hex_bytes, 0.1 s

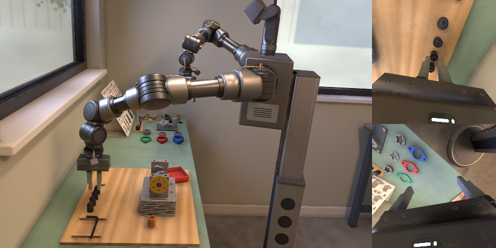R 13 387 1688, 0 100 0, 81 0 -59, 110. L -306 605 1083, 0 100 0, -100 0 -6, 20. Base. Camera 1533, 2 30 95, 100 -6 0

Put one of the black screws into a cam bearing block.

8008008008008008000008017FF833800800800D08800800800
